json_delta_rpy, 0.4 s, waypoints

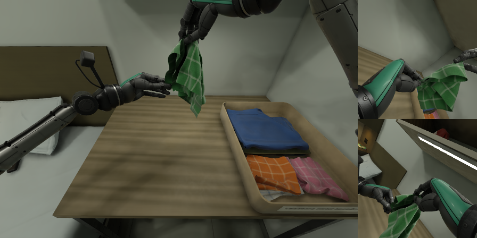R 541 -25 1205, 36 36 -86, 72 49 50, 0, tips 19 52 120, 24 62 127, 4 47 122, -12 49 122, -27 50 109. L 547 36 1086, 2 -99 -12, -100 -1 -1, 0, tips 13 -45 123, 21 -51 126, 4 -50 125, -13 -47 122, -27 -49 109. Base. Head 0 32. Camera 154 0 1284, 76 0 -65, 0 -100 0

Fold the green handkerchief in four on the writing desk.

{"right": {"position": {"x": -0.2, "y": 0.2, "z": 0.2}, "thumb": {"thumb_x": 1.0, "thumb_y": 22.4, "thumb_z": -13.8}, "index": {"index_x": -4.8, "index_y": -27.3, "index_z": -11.3}, "middle": {"middle_x": 0.3, "middle_y": -2.1, "middle_z": -1.2}, "ring": {"ring_x": 0.0, "ring_y": -0.1, "ring_z": 0.0}, "little": {"little_x": 0.0, "little_y": -0.1, "little_z": 0.0}}, "left": {"position": {"x": 1.7, "y": 22.9, "z": 18.1}, "rotation": {"roll": 12.2, "pitch": -3.9, "yaw": -5.6}, "thumb": {"thumb_x": 6.9, "thumb_y": -33.9, "thumb_z": -20.4}, "index": {"index_x": -2.6, "index_y": 21.7, "index_z": -10.7}, "middle": {"middle_x": 1.0, "middle_y": 9.6, "middle_z": -4.9}, "ring": {"ring_x": 0.0, "ring_y": -0.4, "ring_z": -0.5}, "little": {"little_x": 0.0, "little_y": -0.5, "little_z": 0.0}}}
